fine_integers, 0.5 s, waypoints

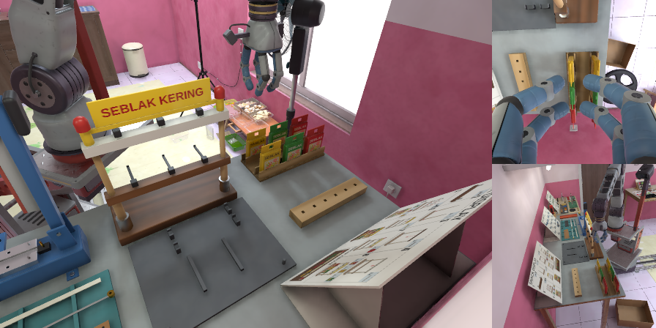R 780 149 300, 1 1 -100, -76 65 0, 20, tips 18 -18 146, 18 19 146, -18 14 146, -18 -14 146. Base. Camera 946 -460 572, -24 73 -64, 95 32 1
77991,14859,30018,-13048,28387,80,2045,1821,-1794,14643,1842,1851,14633,-1842,1447,14622,-1842,-1429,14587,0,0,0

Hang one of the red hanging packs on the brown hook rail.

84069,30023,19168,-13200,28353,45,1621,1822,-1623,14691,1842,1611,14663,-1842,1580,14643,-1842,-1576,14638,4,-2,-1
